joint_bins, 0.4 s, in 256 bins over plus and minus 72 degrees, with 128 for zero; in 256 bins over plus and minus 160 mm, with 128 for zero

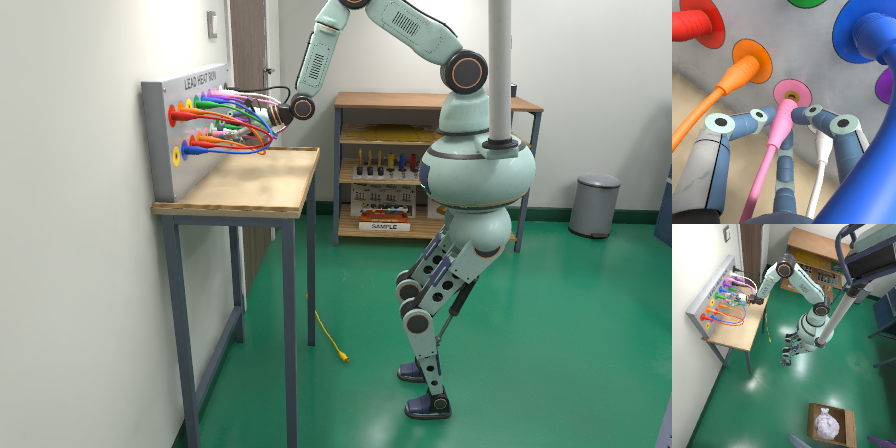R joints 0 43 111 -9 -52 85, 671 23 939, 94 11 -33, 16 -98 12, 17, tips 0 -18 146, 14 9 145, -12 9 144. Torso joints 284. Base. Camera 273 1530 1245, 4 -93 -36, -100 -4 1

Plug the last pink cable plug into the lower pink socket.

128 129 125 127 130 128 3 128 128 128 128 128 128 128 128 128 128 128 128 128
